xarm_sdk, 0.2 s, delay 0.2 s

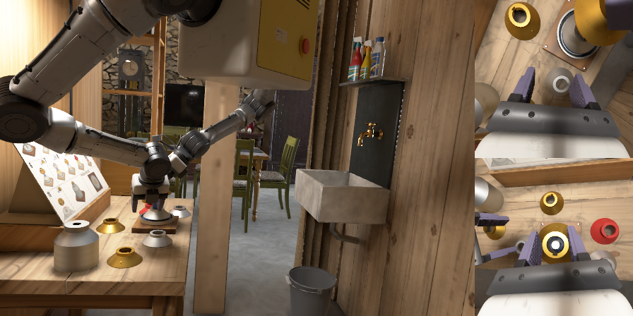R 395 -107 157, 46 52 -72, 74 -67 0, 45. L 327 -6 111, 45 -28 -85, -53 -85 0, 61. Base. Camera -402 655 404, 54 -83 -14, -83 -55 7
right.set_servo_cartesian([395.0, -106.6, 157.4, -180.0, -44.0, 48.0])
right.set_gripper_position(405)
left.set_servo_cartesian([327.0, -5.9, 111.4, -179.8, -32.1, -32.2])
left.set_gripper_position(551)
base.move(0.0, 0.0, 0.0)

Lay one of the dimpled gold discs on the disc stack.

right.set_servo_cartesian([395.2, -107.3, 152.6, -180.0, -44.0, 48.0])
right.set_gripper_position(317)
left.set_servo_cartesian([327.2, -5.8, 111.4, -179.8, -32.1, -32.2])
base.move(0.1, -0.1, 0.0)
